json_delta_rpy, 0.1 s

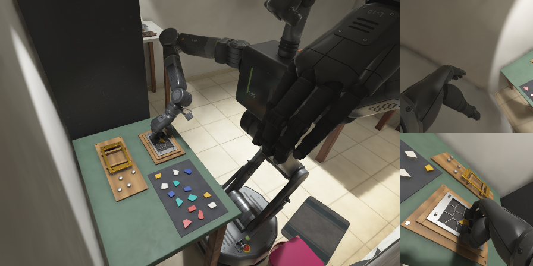R 387 -225 11, 3 0 -100, 100 1 3, 8, tips 18 30 106, 18 63 108, 6 44 64, -10 42 58, -22 41 52. L 455 400 578, 0 0 -100, -100 0 0, 96, tips 15 12 123, 21 -106 124, 4 -106 125, -13 -107 122, -28 -104 102. Base. Camera 689 528 756, -43 -63 -65, -85 52 6

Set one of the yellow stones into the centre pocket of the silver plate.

{"right": {"position": {"x": 0.4, "y": 0.1, "z": 2.4}, "grip": 0.11}}
